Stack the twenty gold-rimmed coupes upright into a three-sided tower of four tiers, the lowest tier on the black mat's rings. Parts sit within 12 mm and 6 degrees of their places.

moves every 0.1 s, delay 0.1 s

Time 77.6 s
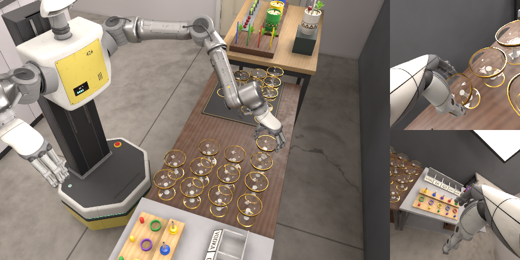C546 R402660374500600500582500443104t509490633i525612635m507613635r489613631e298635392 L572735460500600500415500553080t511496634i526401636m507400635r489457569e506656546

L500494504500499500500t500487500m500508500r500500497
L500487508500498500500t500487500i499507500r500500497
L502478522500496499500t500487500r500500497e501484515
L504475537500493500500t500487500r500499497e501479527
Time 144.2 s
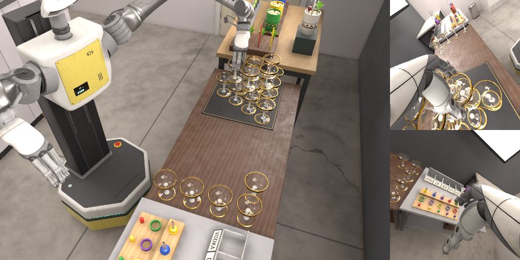C546 R402660374500600500582500443104t509490633i525612635m507613635r489613631e299636391 L549709568500600500514500599094t510504634i526394635m507394635r489456565e480635625

L498475501r500500504
L499476500r500500503
L499483501
L499491500
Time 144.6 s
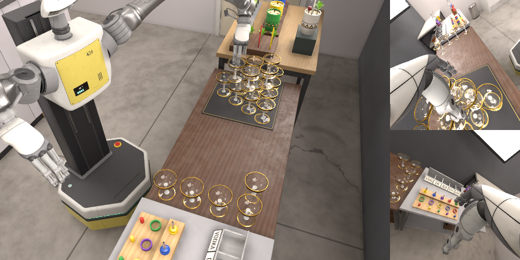C546 R402660374500600500582500443104t509490633i525612635m507613635r489613631e299636391 L549700568500600500514500599094t510504634i526394635m507394635r489457571e478634626

hold
hold
hold
L499499501 B503499497
B512497484
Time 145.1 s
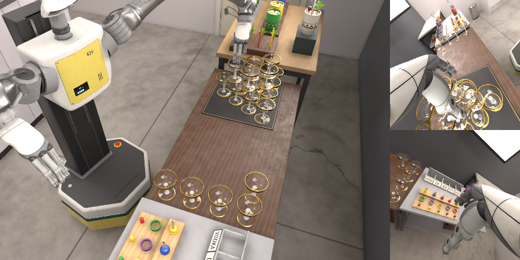C546 R402660374500600500582500443104t509490633i525612635m507613635r489613631e299636391 L549699568500600500514500599094t510504634i526394635m507394635r489457571e478633627

B526494467
B536491454
B539489452
B532491460
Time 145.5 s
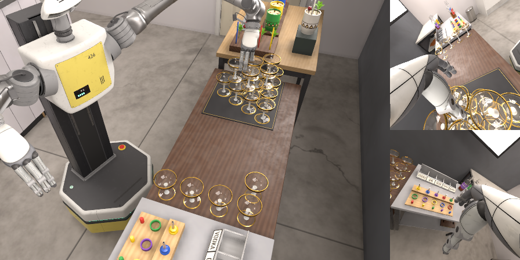C546 R395659365500600500577499436104t509490633i525612635m507613635r489613631e294636389 L557699545500600500522500598094t510504634i526394635m507394635r489457571e492633609

B518495477
hold
hold
hold
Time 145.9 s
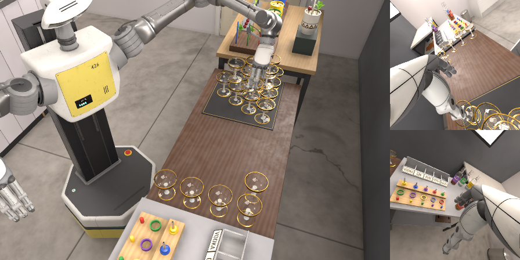C546 R388660353501600500572500430104t509490633i525612635m507613635r489613631e288636389 L564699522500600501529499596094t510504634i526394635m507394635r489457571e503633592

hold
hold
hold
hold
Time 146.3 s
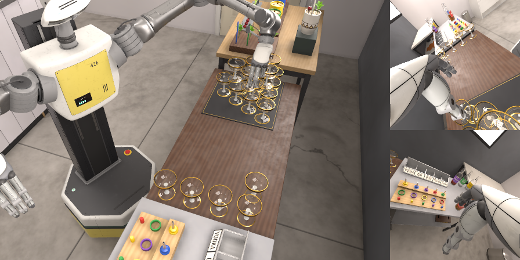C546 R388660354500600500572500430104t509490633i525612635m507613635r489613631e289636388 L564699523500600500529500596094t510504634i526394635m507394635r489457571e503633592

hold
hold
hold
L499500493500498500500
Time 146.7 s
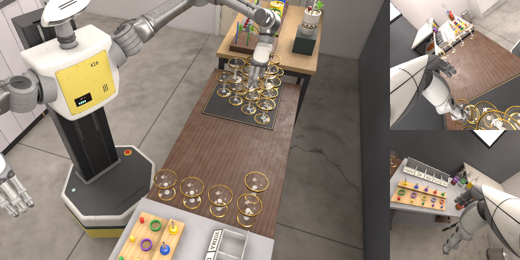C546 R388660355500600500572500430104t509490633i525612635m507613635r489613631e289636388 L563699523500600500529500596094t510504634i526394635m507394635r489457571e503633592

L498501485500496500500t500501500i500499500m500498500
R498499501 L496504472500492500500t499503500i500496500m500496500
L495507460500489500500
L494510452499486500500
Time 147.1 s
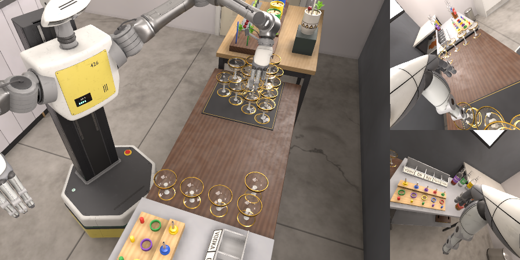C546 R388660355500600500572500430104t509490633i525612635m507613635r489613631e289636388 L563700517500600500523500597097t509506634i526392635m507392635r489457571e504633590

L494512449499484500500e509491477
L494513448499482499500e509490474
L495512448500481499500e510493473
L494511450499481499500e510494471
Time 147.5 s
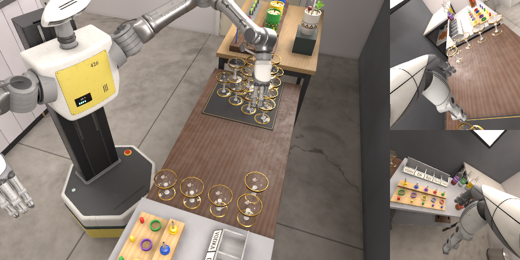C546 R388660355500600500572500430104t509490633i525612635m507613635r489613631e289636388 L562705496499600501501499600101t509507634i526390635m507390635r489457571e508630581

L495511452499482499500e510495470
L495512452499482499500e511500468
L495512452499481499500e512504467
L494512452499481499500e512508466
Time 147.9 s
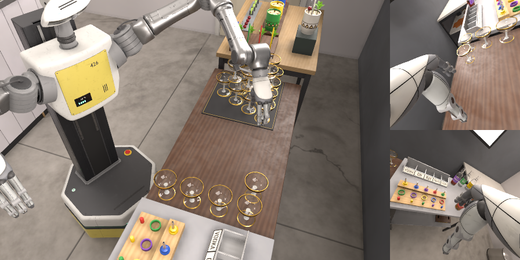C546 R388660355500600500572500430104t509490633i525612635m507613635r489613631e288636388 L560710475499600501474499597101t509507634i526390635m507390635r489457571e512628569

L494512452499482499500e512510463
L495512452499482499500e511511458
L496512452499481499500e509511454
L495513451499481499500e508514451
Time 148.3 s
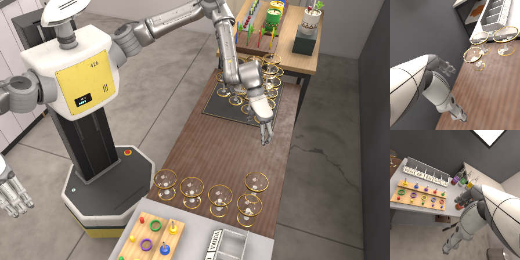C546 R388660355500600500572500430104t509490633i525612635m507613635r489613631e288636388 L558715454499600501449498586101t509507634i526390635m507390635r489457571e517631553

L495513449499481498500e506517447
L495514448499482498500e502517443
L495514449499483499500e498518440
L496513451499485499500e494517442
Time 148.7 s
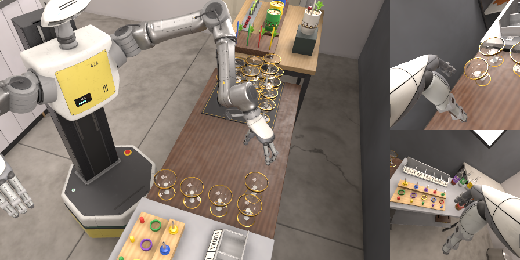C546 R388660355500600500572500430104t509490633i525612635m507613635r489613631e288636388 L557722433499600501428499570101t509507634i526390635m507390635r489457571e519636532

L496513455499487499500e491517446
L497510467499490499500
L498507480500494499500
L500503492500497499500
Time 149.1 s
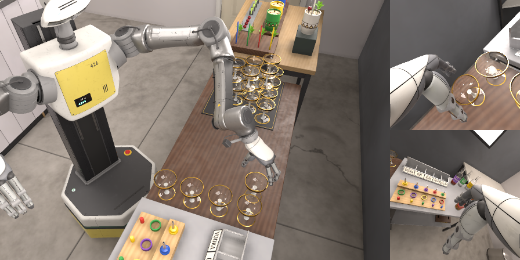C546 R388660354500600500572500430104t509490633i525612635m507613635r489613631e288636388 L555727414499600500417499555101t509507634i526390635m507390635r489457571e516642511

hold
hold
hold
hold
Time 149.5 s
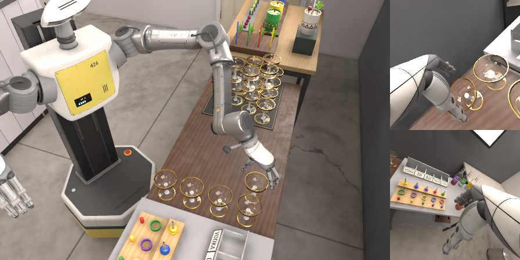C546 R388660355500600500572500430104t509490633i525612635m507613635r489613631e288636389 L555728412500600500415500553101t509507634i526390635m507390635r489457571e515644508

hold
hold
L500499502
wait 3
L500506502
L500512502499500500500t500498500i500502500m499502500
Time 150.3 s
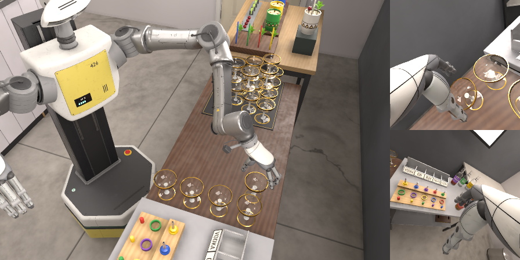C546 R388660354500600500572500430104t509490633i525612635m507613635r489613631e288636389 L555728412500600500415500553101t509507634i526390635m507390635r489457571e515644508

L500515502t501494500i500505500m499505500
L500514501t501491500i500508500m500509500
L500511501t502490500i500510500m500510500
L500506501t502490500i500510500m500511500
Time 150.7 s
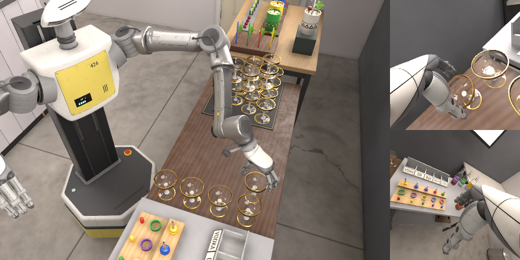C546 R388660354500600500572500430104t509490633i525612635m507613635r489613631e288636388 L555734412500600500415500553090t510502634i526395636m507395635r489457571e516648508

L500502502t500501500i500504500m500505500
Lt500497500i500499500m500501500
Lt501491501i499501500m500502500r500500499
Lt501484501i499504501m500504500r500500497
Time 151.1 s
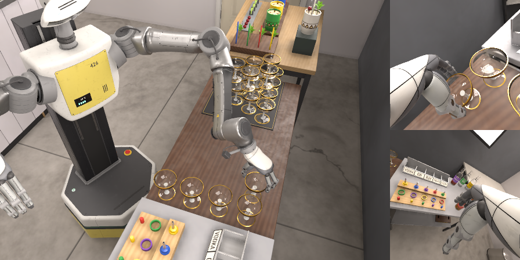C546 R388660354501600500572500430104t509490633i525612635m507613635r489613631e288636389 L555736412500600500415500553081t511499634i526401636m507401635r489457571e516649508

L500499502t501484501i499506501m500506500
L500494503t501485500r500500497
L501487507t500486500i500507500m500507500r500500497
L503476517500499500500t500487500r500500497e501483512
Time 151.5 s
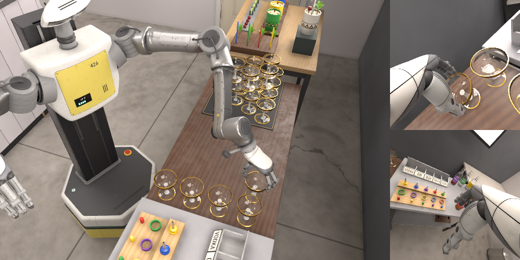C546 R388660354500600500572500430104t509490633i525612635m507613635r489613631e288636388 L555734413500600500415500553079t511496634i526401636m507400635r489457568e517648508

L505468529500497500500t500487500m500508499r500500497e502475524
L507467541500496500500t500487500r500499497e504476534
L509472548500496501500t500487500r500499497e504479540
L510478551500495501500t500486500m500507500r500499497
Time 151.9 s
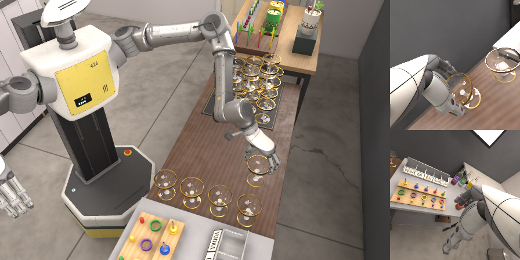C546 R388660355501600500572500430104t509490633i525612635m507613635r489613631e288636389 L558723426501600500413501549079t511496634i526402636m507401635r489456564e518639519

L511481552501494501500t500486500r500499498
L511483553501494500500t500486500
L510484553500494500500t500486500r500498499e498490543
L510485554500493500500t500486500e496491542
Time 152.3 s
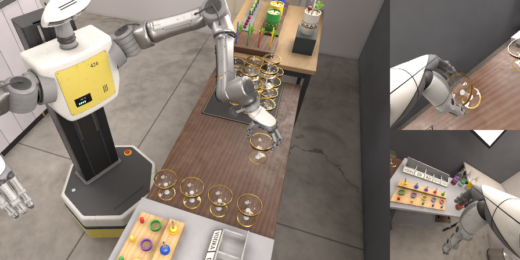C546 R388660354501600500572500430104t509490633i525612635m507613635r489613631e288636388 L562715447500600500409501542079t511496634i526402636m507401635r489455561e518633539

L511485554501493501500t500486500e494493542
L511487554501493501500t500486500e493496541
L511488554500493500500t500486500e491497541
L511489554500493500500t500486500
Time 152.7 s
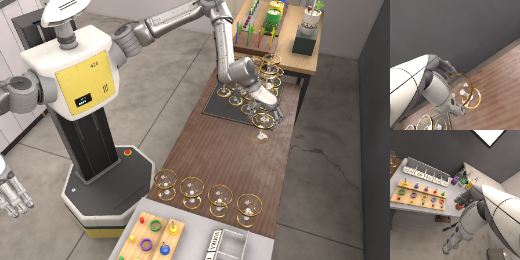C546 R388660355500600500572500430104t509490633i525612635m507613635r489613631e288636388 L566710470500600499405500533079t511496634i526402636m507401635r489453560e516630558

L510489554501493500500t500486500
L510489554501494501500t500486500
L511489554500494501500t500486500
L511490553500493500500t500486500
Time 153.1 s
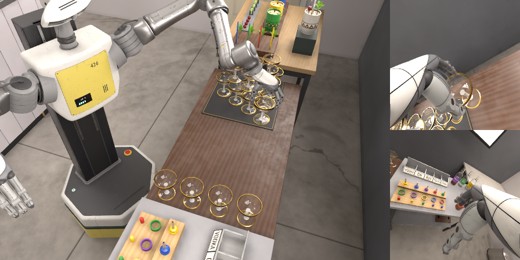C546 R388660355500600500572500430104t509490633i525612635m507613635r489613631e288636388 L571705492500600499403500524079t511496634i526402636m507401635r489453560e510631576

L510492553501493500500t500486500
L510493554501494500500t500486500
L510494554500495500500t500486500
L510497551500495500500t500486500
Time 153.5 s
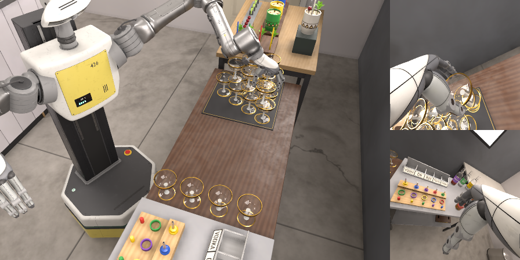C546 R388660355500600500572500430104t509490633i525612635m507613635r489613631e289636388 L575702515500600499401500515079t511496634i526402636m507401635r489453560e503635592

L509500546501495500500t500486500
L506504533t500486500
L503507519500498500500t500486500
L500505507t500486500
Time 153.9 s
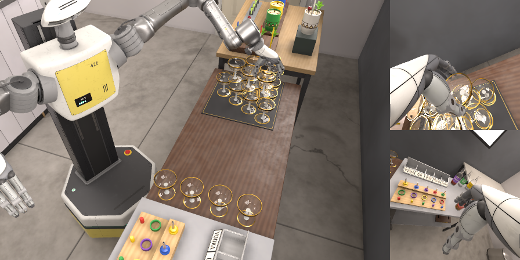C546 R388660355500600500572500430104t509490633i525612635m507613635r489613631e289636388 L578704532500600500400500509079t511496634i526402636m507401635r489453560e496639603

L499501502t500486500
Lt500486500
Lt500486500
Lt500486500
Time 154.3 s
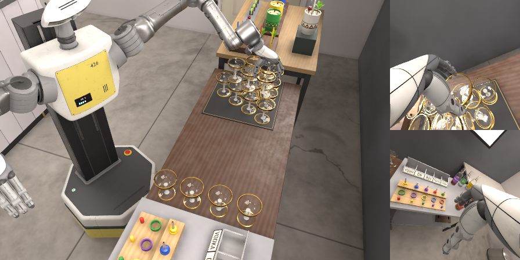C546 R388660355500600500572500430104t509490633i525612635m507613635r489613631e289636388 L579705533500600499400500508079t511496634i526402636m507401635r489453560e496639604

Lt500486500
L499498499t500486500
Lt500486500
Lt500486500
Lt500486500
Lt500486500
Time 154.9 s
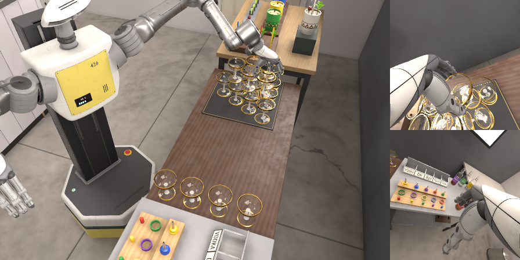C546 R388660355500600500572500430104t509490633i525612635m507613635r489613631e289636388 L579705533500600500400500508079t511496634i526402636m507401635r489453560e496639603

Lt500486500
L498501500t500486500
L498506501501500499500t500486500
L498509502t500486500
L499509502t500486500
L499507501t500493500i500503500m500504500
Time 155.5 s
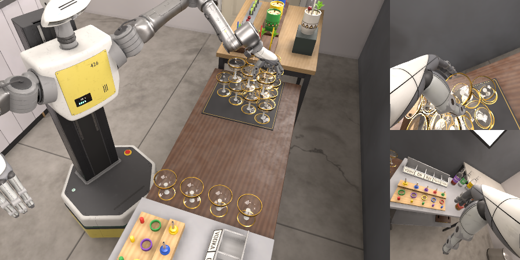C546 R388660355500600500572500430104t509490633i525612635m507613635r489613631e289636388 L578707533500600501400500508079t511496634i526402636m507401635r489453560e496639603

L499504500t500499500i500500501m500501500
L499501500t500501500i500499500m500499500
L499500501
Lt500501500i500499499m500499500
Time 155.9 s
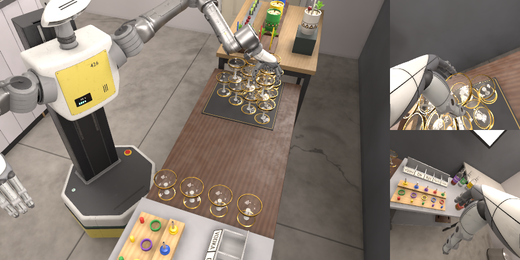C546 R388660355500600500572500430104t509490633i525612635m507613635r489613631e289636388 L578709533500600500400500508082t511498634i526400636m507399635r489453560e497639603

Li500498500m500498500
Lt499505500i500495500m500495500
Lt499506500i500495500m500495500r500502505
Li499496500r500503507
L500495500r500503507
